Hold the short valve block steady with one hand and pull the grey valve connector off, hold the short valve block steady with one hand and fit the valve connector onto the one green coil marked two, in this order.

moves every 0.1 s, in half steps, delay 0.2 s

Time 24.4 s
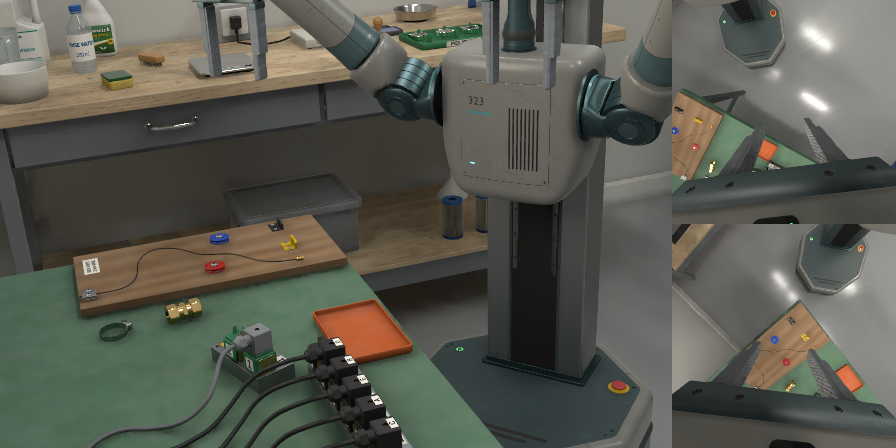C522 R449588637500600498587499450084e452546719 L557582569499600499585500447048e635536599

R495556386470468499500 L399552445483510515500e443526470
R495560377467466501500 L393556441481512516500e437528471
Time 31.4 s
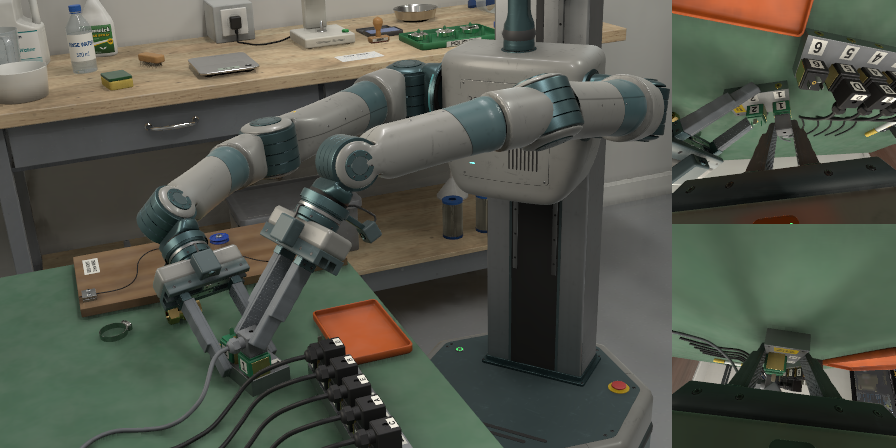C522 R457660523547558433582500558060e460621646 L459646512447576461558500419027e569594581

R506532508 L504458503
L505488502
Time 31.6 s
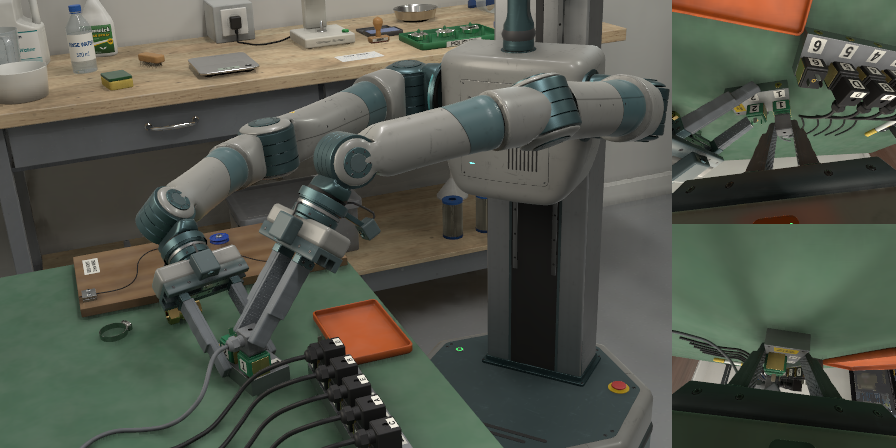C522 R457660522547558433582500558060e460621646 L459642512447575461559500419027e569591582

hold
hold
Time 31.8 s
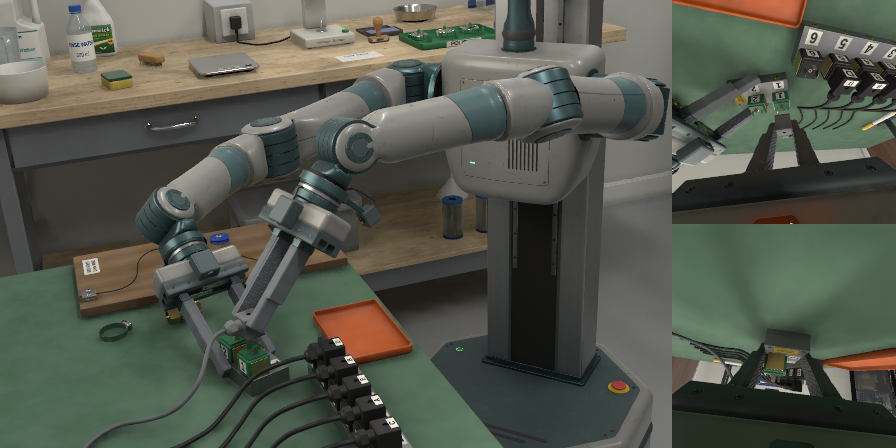C522 R457660523547558433582500558060e461621645 L459639512446575461558500419027e569591582

hold
hold
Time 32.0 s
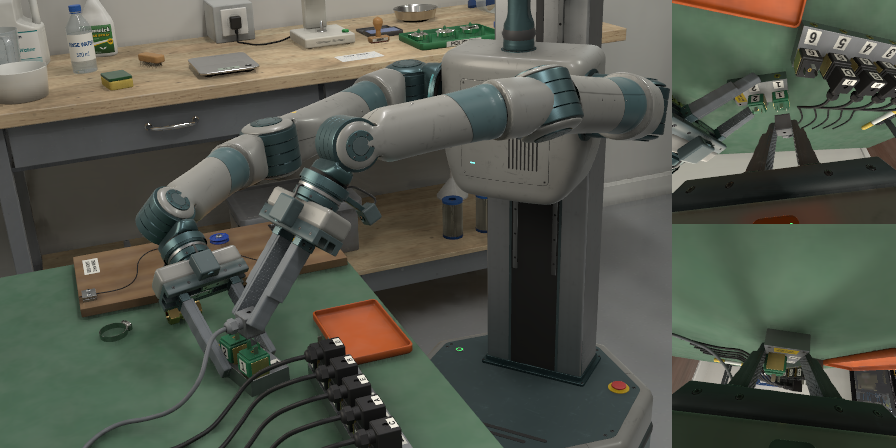C522 R457660523547558433582500558060e460621645 L459638512446575461558500419027e569591582

hold
L503502501
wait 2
L503500501
hold
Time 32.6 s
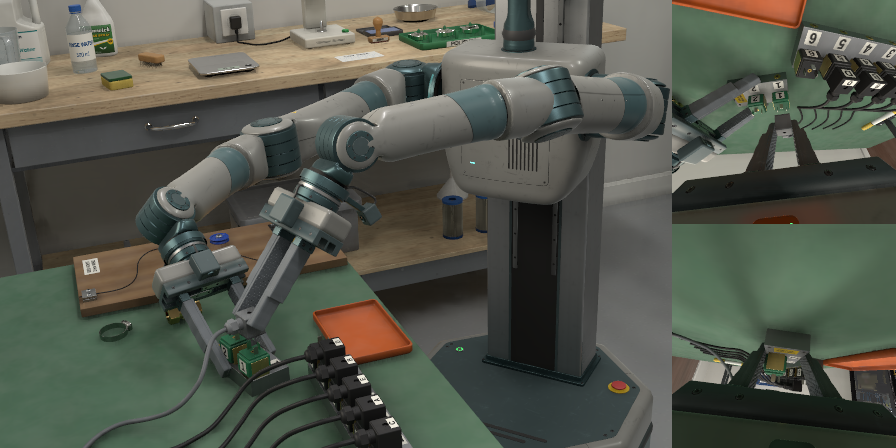C522 R457660523547558433582500558060e461622645 L459639512446575461558500419027e569591582

hold
L497500508
L491500518
L480500532
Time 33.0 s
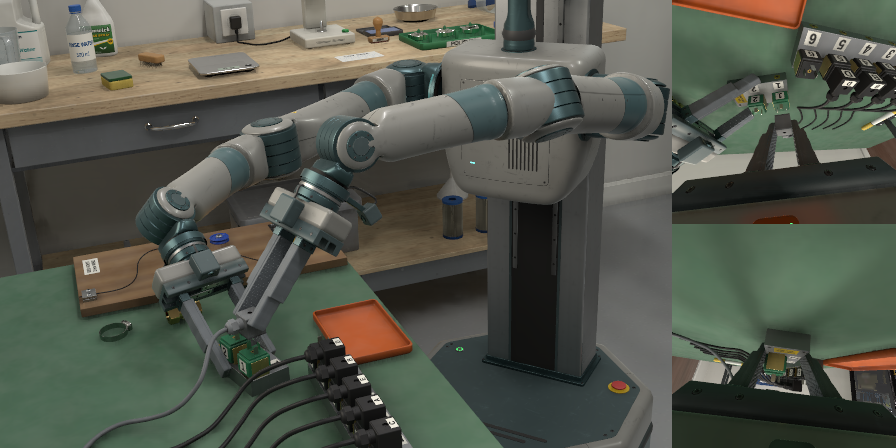C522 R457660523547558433582500558060e461622645 L459639513446575461558500419027e569591582

L472502543
L467504547
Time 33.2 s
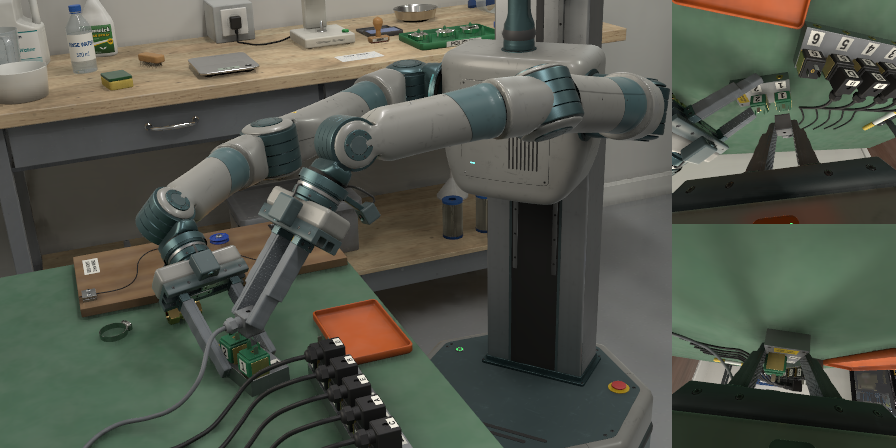C522 R457660523547558433582500558060e461622645 L458639514446575461558500419027e569590582

L467508547
L477514534
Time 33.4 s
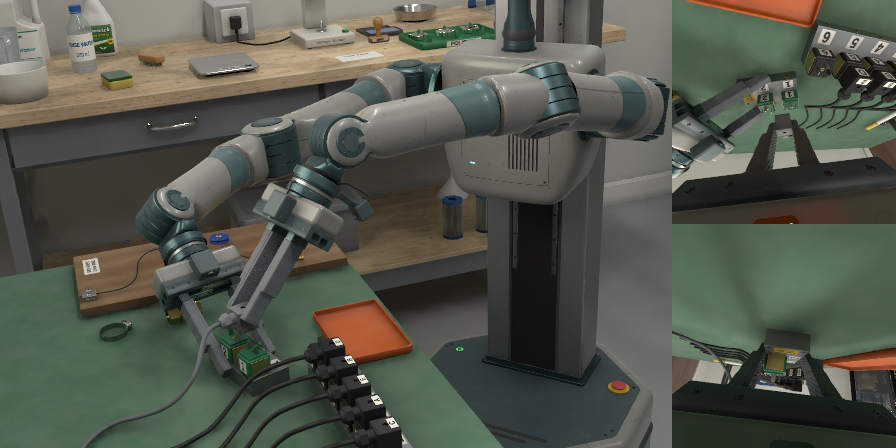C522 R457660523547558433582500558060e461622645 L455639519446575461558500419027e567589584

L488518517
hold
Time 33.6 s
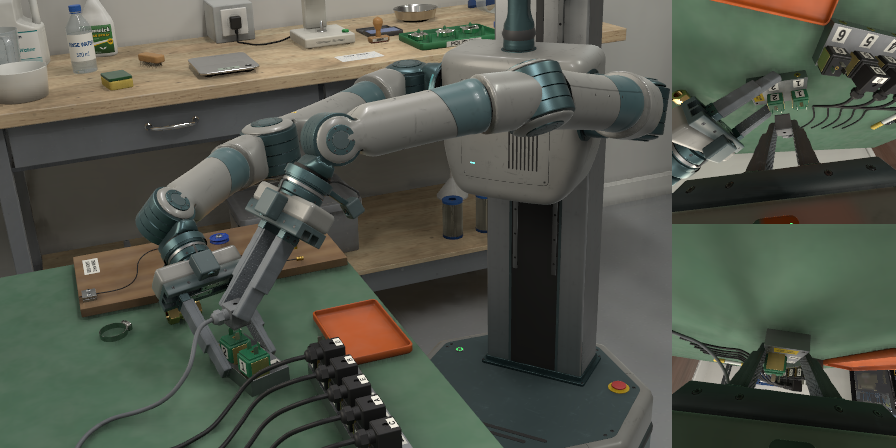C522 R457660523547558433582500558060e461622645 L453640521446575461558500419027e566589585

hold
hold
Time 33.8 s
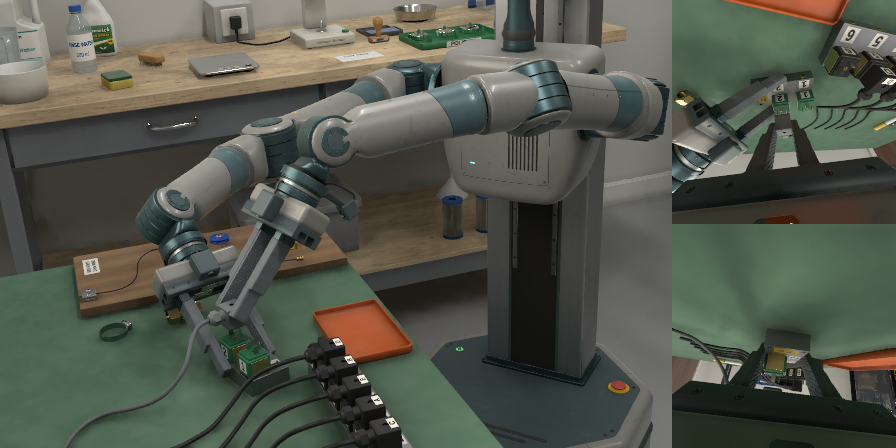C522 R457660523547558433582500558060e461622645 L452641523446575461558500419027e566589585

L503502501
hold
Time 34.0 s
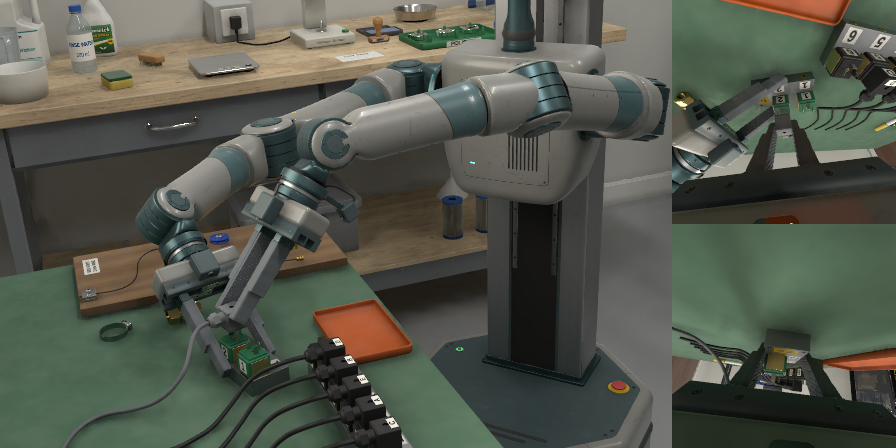C522 R457660523547558433582500558060e461622645 L452641523446575461558500419027e566590585

hold
hold
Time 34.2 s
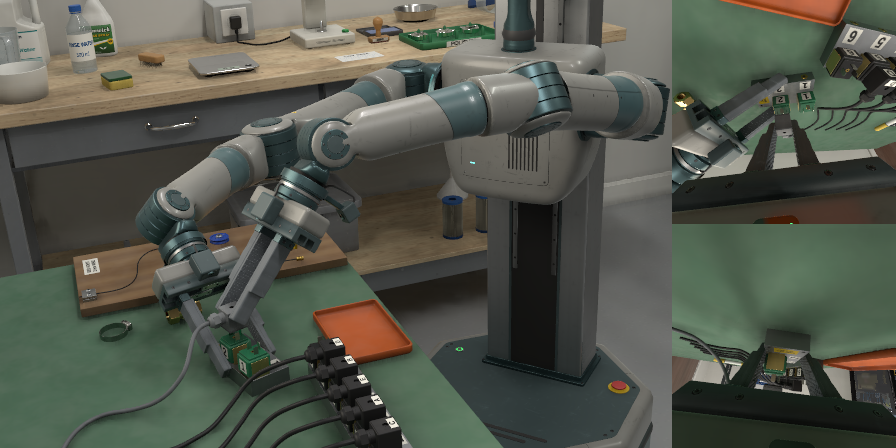C522 R457660523547558433582500558060e461622645 L452642523446575461558500419027e566590585

L500502500
L499504498
L499510498
L502512499
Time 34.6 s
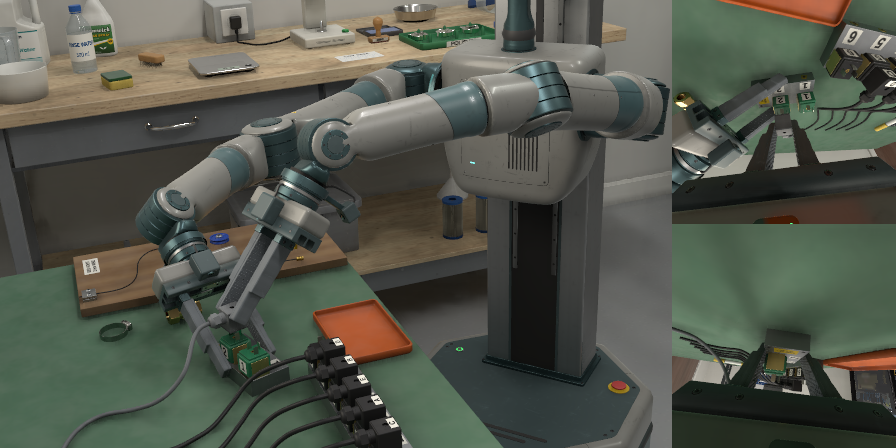C522 R457660523547558433582500558060e460622645 L452642523446575461558500419027e566590585

L503516501
L503516501
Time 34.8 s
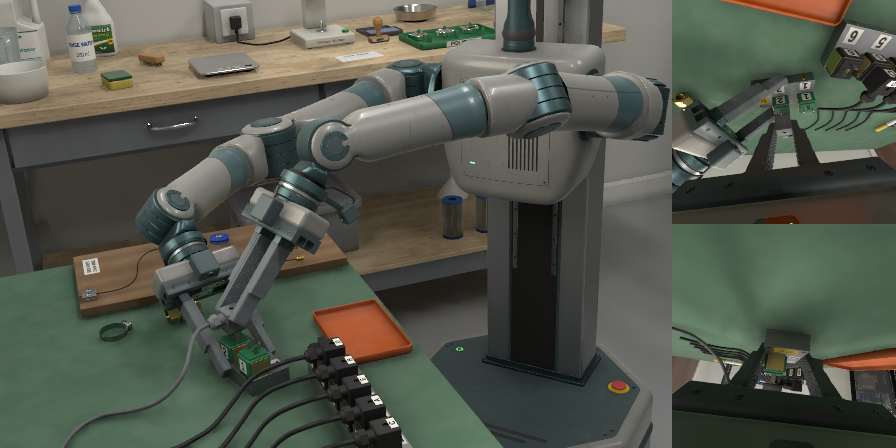C522 R457660523547558433582500558060e460622645 L452642523446575461558500419027e565590585

L503514501
hold
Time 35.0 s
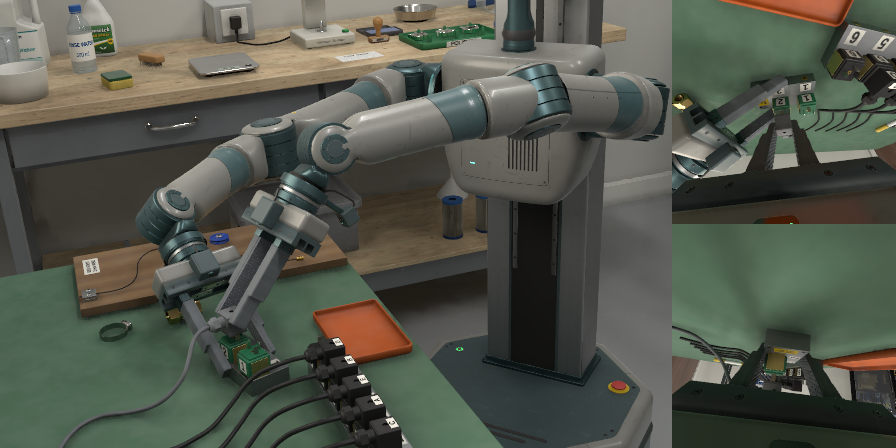C522 R457660523547558433582500558060e460622645 L452643522446575461558500419027e566590585

hold
hold
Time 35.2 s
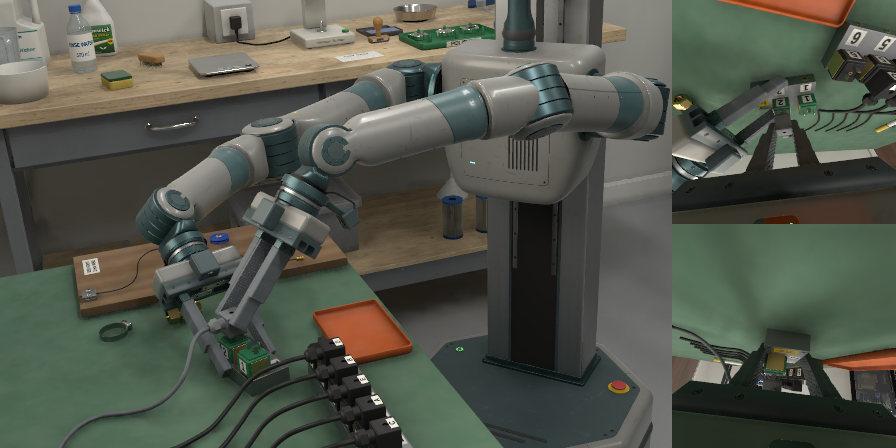C522 R457660523547558433582500558060e461622645 L452644523446574461558500419027e566590585

L502518499
L502524499
L500530500
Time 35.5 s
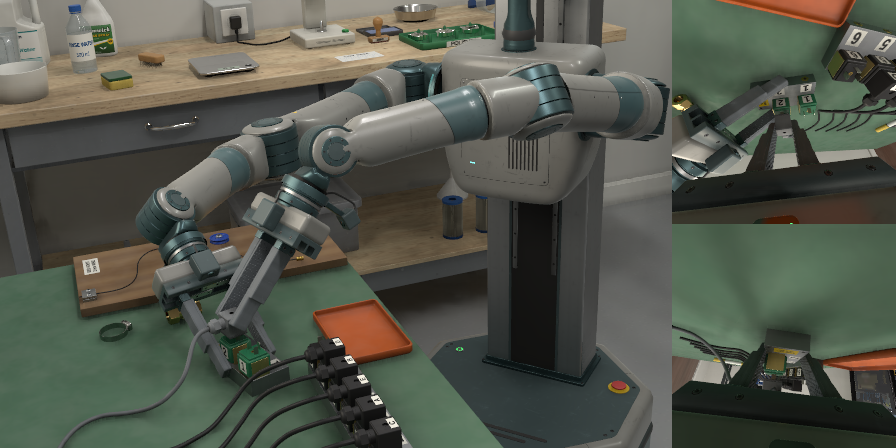C522 R457660523547558433582500558060e461622645 L452644523446574461558500419027e566590585

L500536500
L500542500
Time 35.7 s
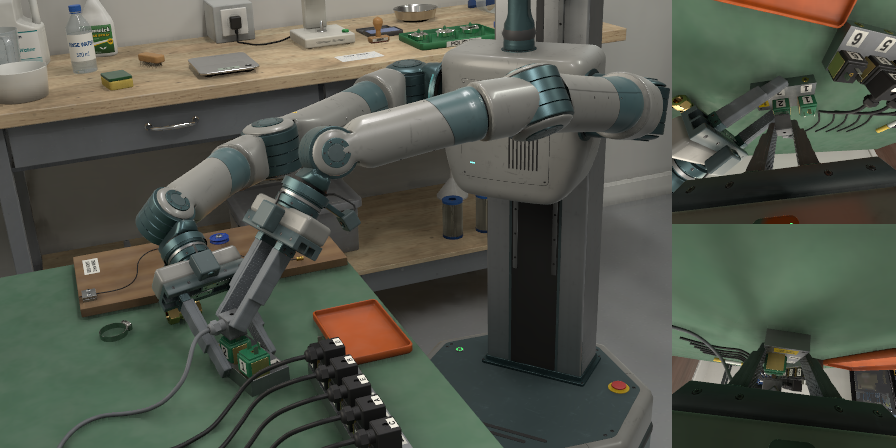C522 R457660523547558433582500558060e461622645 L452644523445574461558500419027e566591584

L500546500
L500546500
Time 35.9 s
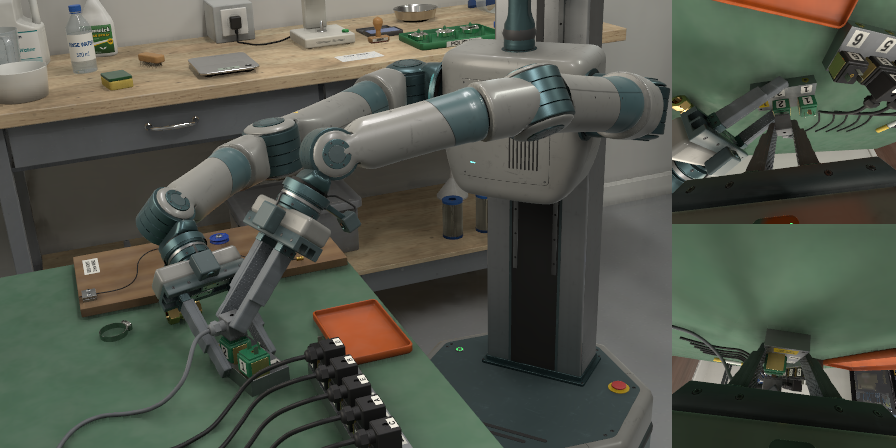C522 R457660523547558433582501558060e461622645 L452645523445574460558500419027e566591584

L502536499
L502524499e487512506
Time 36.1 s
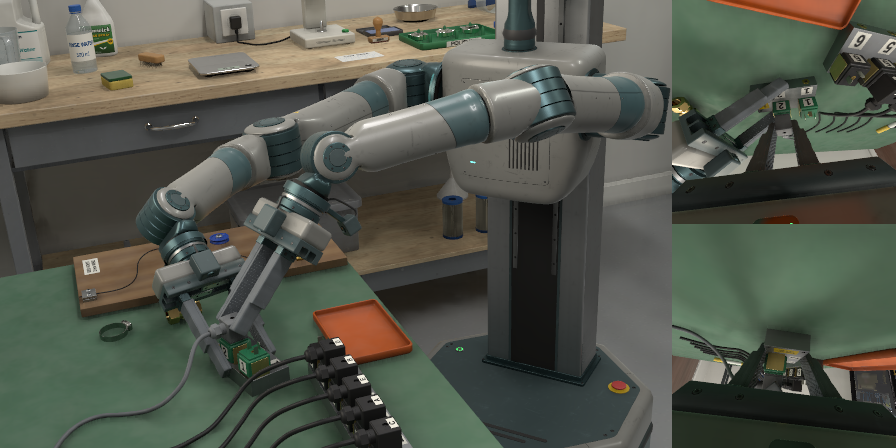C522 R457660523547558433582501558060e462622645 L452646522445573460558500419027e566591584

L503510501
L503502501
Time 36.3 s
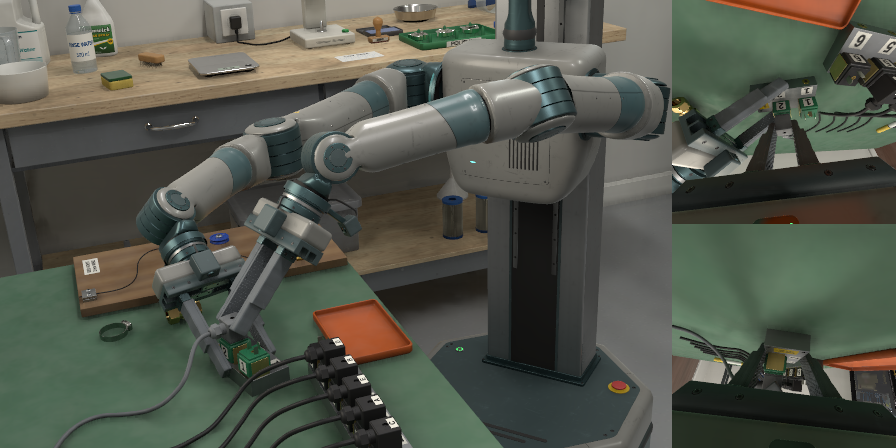C522 R457660523547558433582501558060e462622644 L452646522445573460558500419027e566591584

L503494501
hold
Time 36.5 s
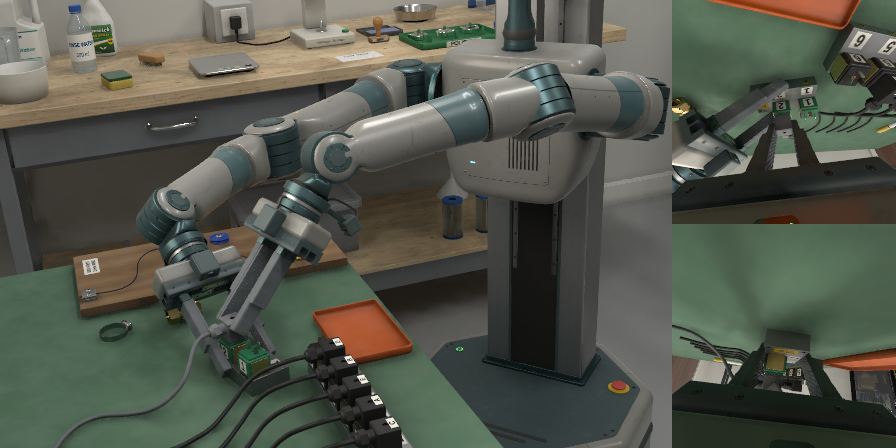C522 R457660523547558433582501558060e461622645 L452646522445574461558500419027e566590584

hold
L504494503
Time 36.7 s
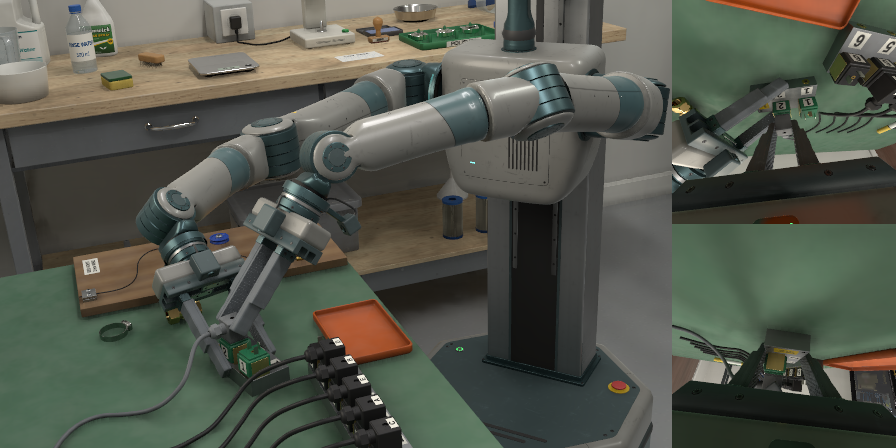C522 R457660523547558433582501558060e460622646 L452646522446574461558500419027e566591585

hold
hold
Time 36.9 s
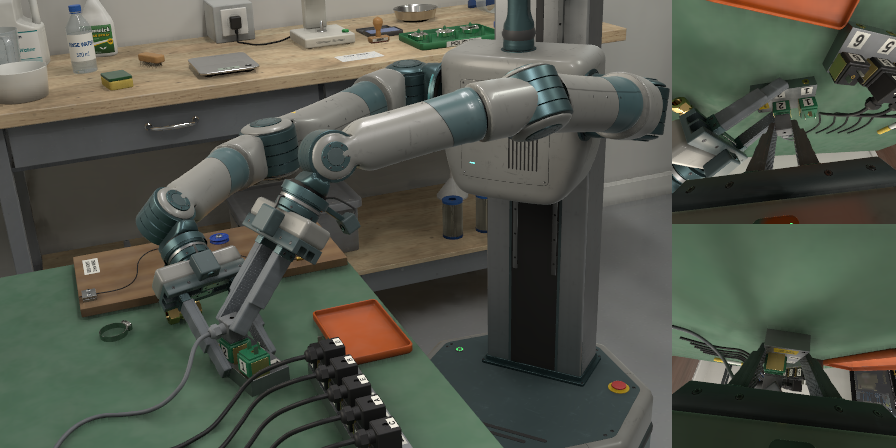C522 R457660523547558433582501558060e460622646 L452646522446575461558500419027e566591585

hold
R506516508 L504494503500500500512
R506504508 L504496503
R506500508 L504498503
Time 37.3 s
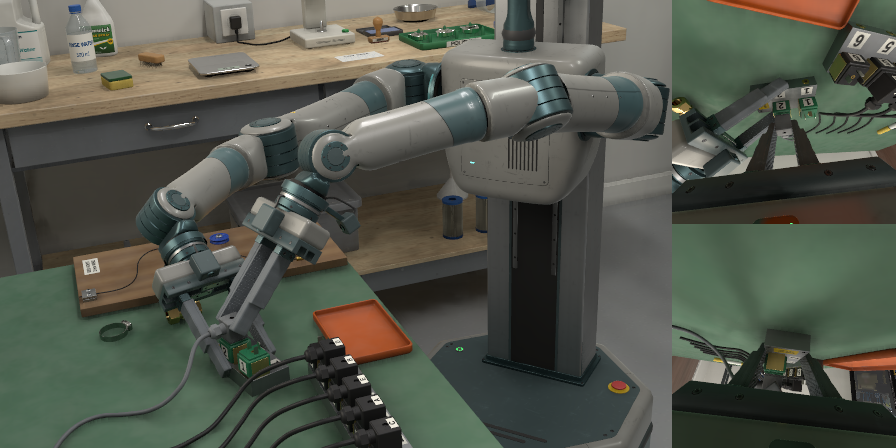C522 R457660523547558433582501558060e460622646 L452646522446575461558500419027e566591585

R506500508506498504528
L506494504
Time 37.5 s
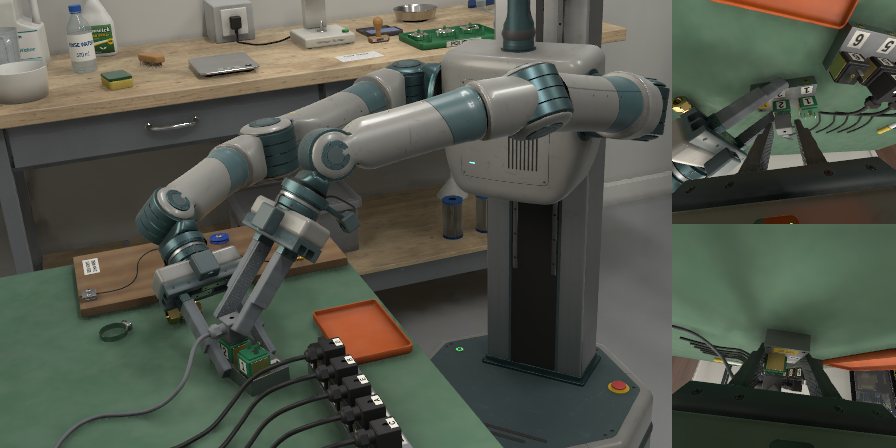C522 R457660523547558433582500558060e460621646 L452645523446574461558500419039e566590585

L510482506
L516464510
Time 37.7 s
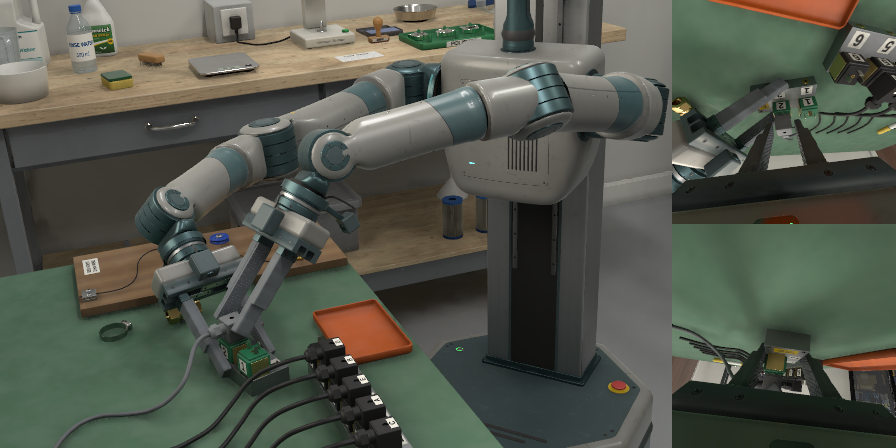C522 R457660523547558434581500558060e460621646 L452646522446575461558500419039e566590585

R507500510 L522450514
R501492515 L527434518
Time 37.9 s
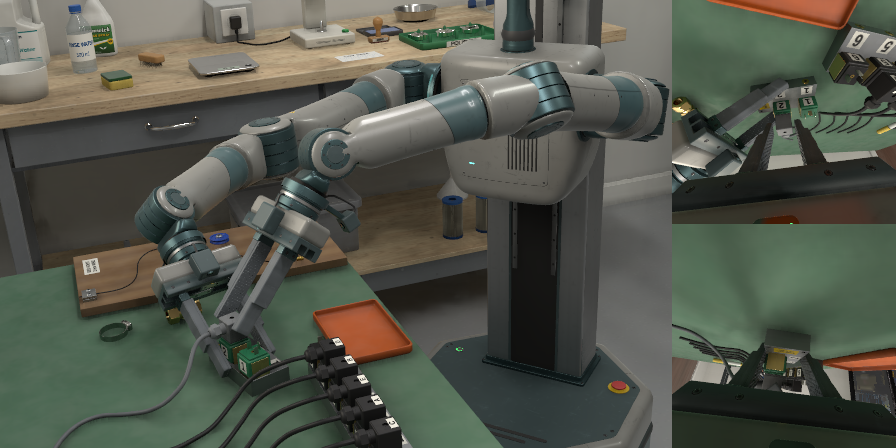C522 R457660523547559434581501558060e460621646 L452645523446575461558500419039e567589585

R494482523 L531426523
R481470538 L531420523
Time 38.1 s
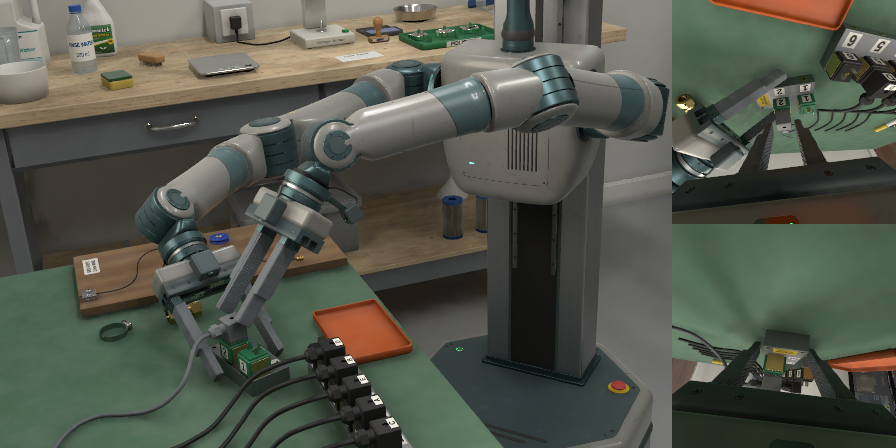C522 R457661523547559435581500558088e460621646 L453641523446574461558500419039e569586584

R472458552e451474546 L530424521
R466442557e450462553 L523438520
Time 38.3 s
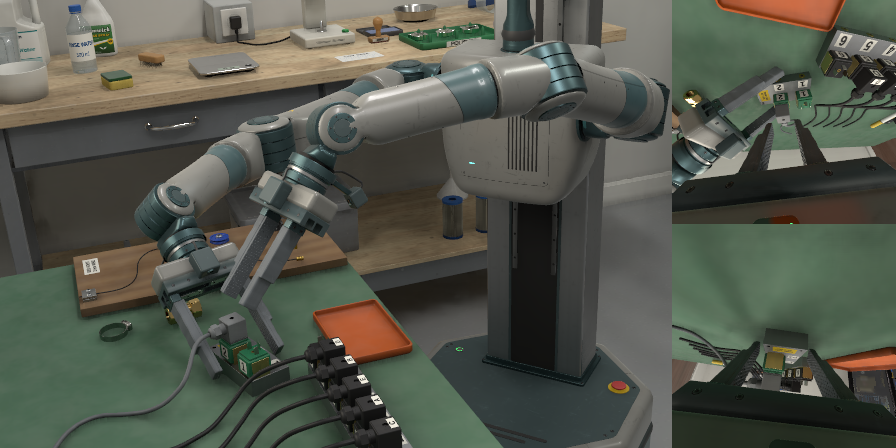C522 R456659525547560435581500558088e457620649 L456634525446574461558500419039e573579584

R465430560 L519456515
R467418556 L512474507
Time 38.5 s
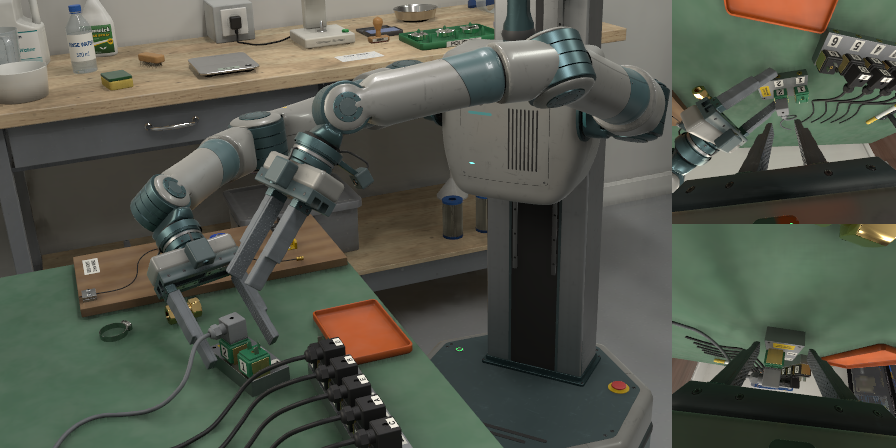C522 R454657527546560435581500558088e454618651 L458629527446574461558500419039e574576585

R471412550
R478424537 L504496503
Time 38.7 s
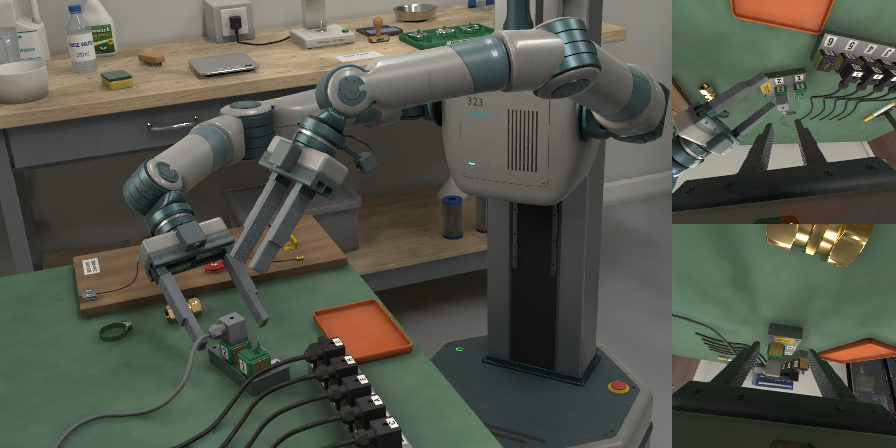C522 R451652532546560435581500558088e449614657 L459624528446574461558500419039e576574585

R486444527
R495468516
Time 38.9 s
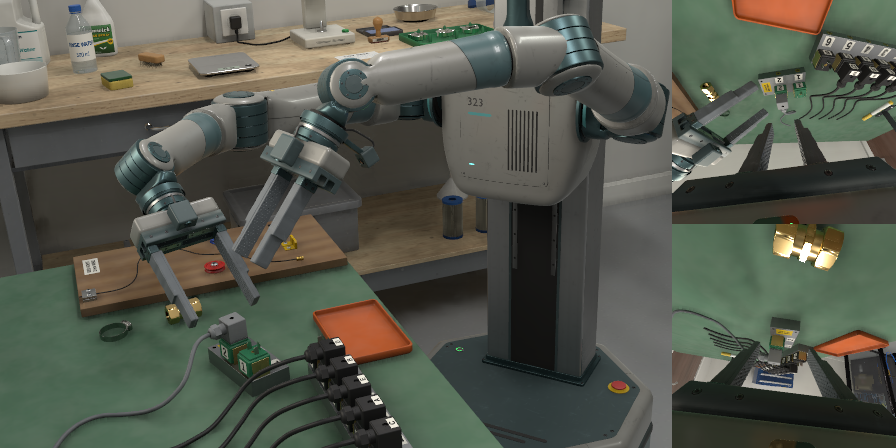C522 R448645536546560435581500558088e446610661 L460623528446575461558500419039e577573585

hold
hold
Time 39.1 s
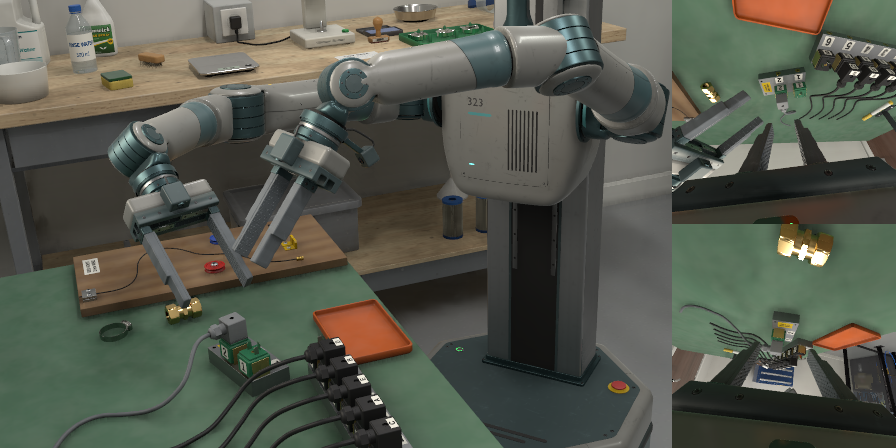C522 R446639539546560435581500558088e445608662 L460623528446575461558500419039e577573585

hold
hold
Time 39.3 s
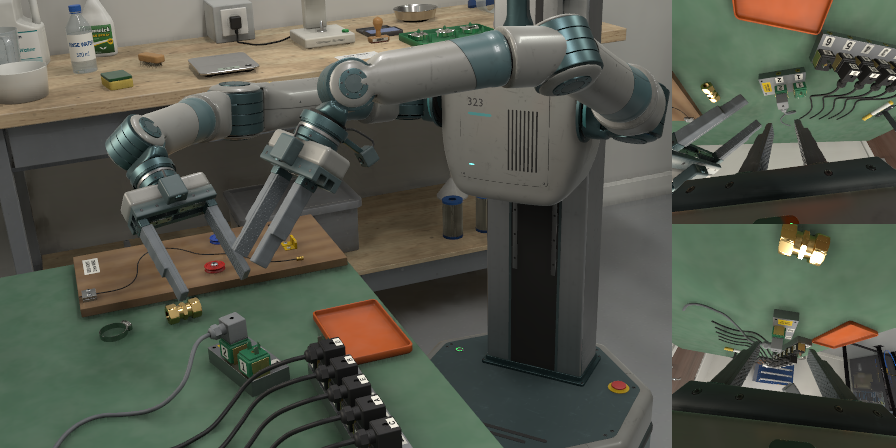C522 R446638540547560435581500558088e445607663 L460623528446575461558500419039e577573585

hold
R505498502
R508496503 L505494502
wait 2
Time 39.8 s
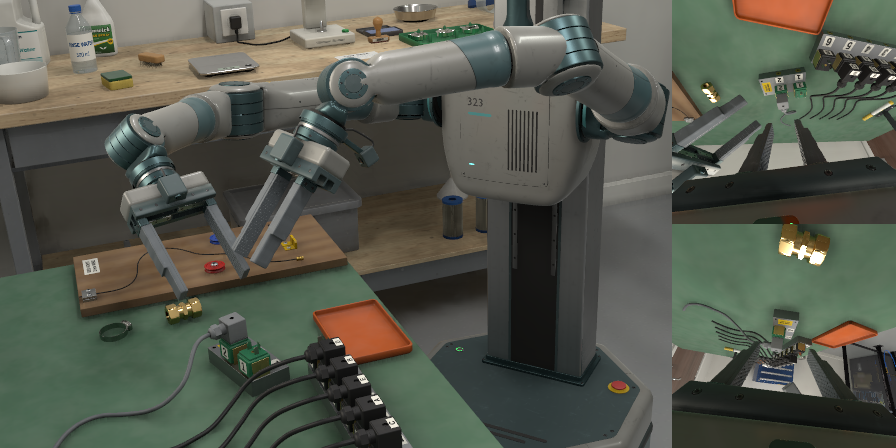C522 R446637540547560435581500558088e445607663 L460623528446575461558500419039e577573585

hold
hold
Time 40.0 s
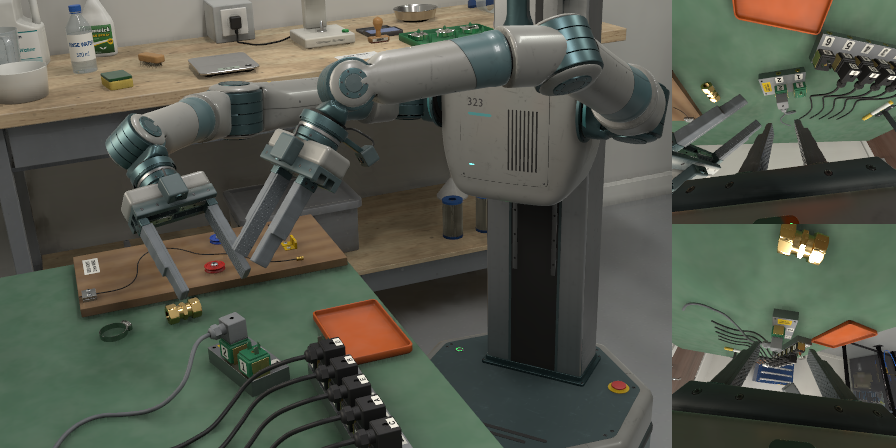C522 R446637540547560435581500558088e444607663 L460623528446575461558500419039e577573585

hold
hold
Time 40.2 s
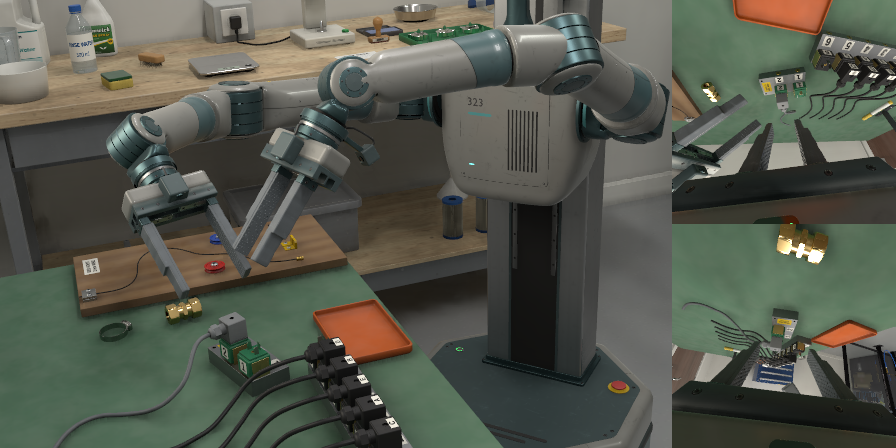C522 R446637540547560435581500558088e444607663 L460623529446575461558500419039e577573585

hold
hold
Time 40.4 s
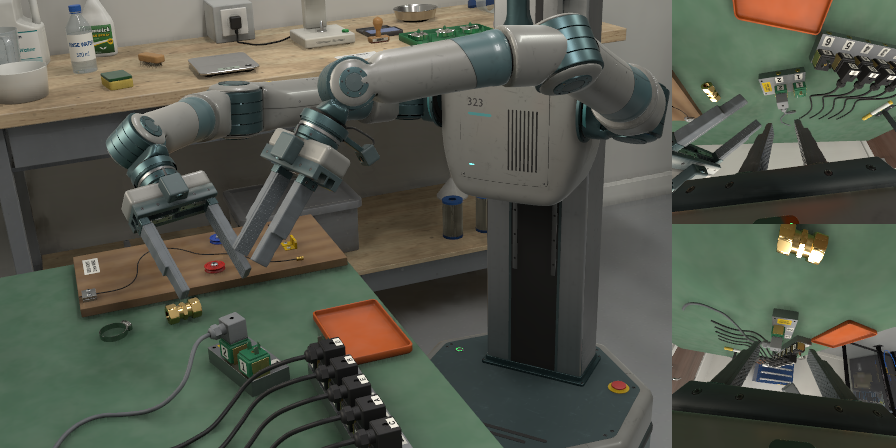C522 R446637540547560435581500558088e444607663 L460623528446575461558500419039e577573585

hold
hold
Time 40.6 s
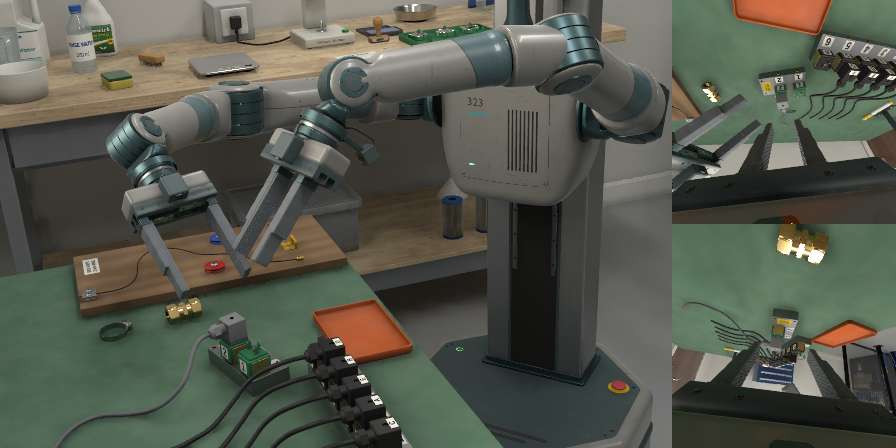C522 R446637540547560435581500558088e444607663 L460623528446575461558500419039e577573585

hold
hold
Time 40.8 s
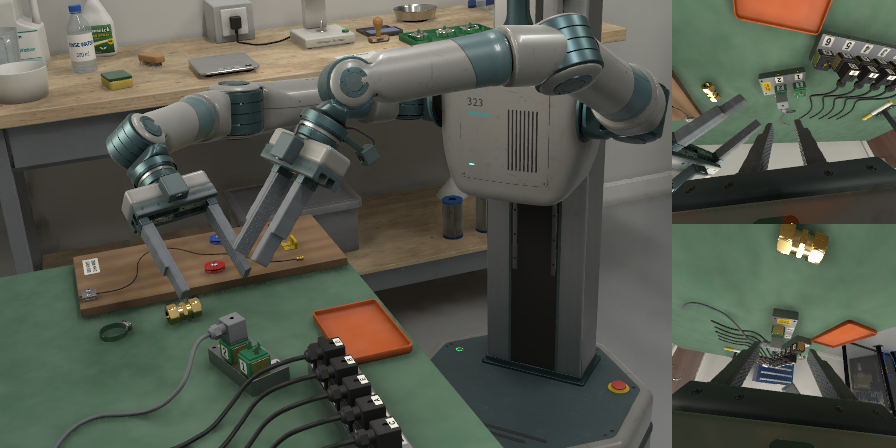C522 R446637540547560435581500558088e444607663 L460623528446575461558500419039e577573585

done
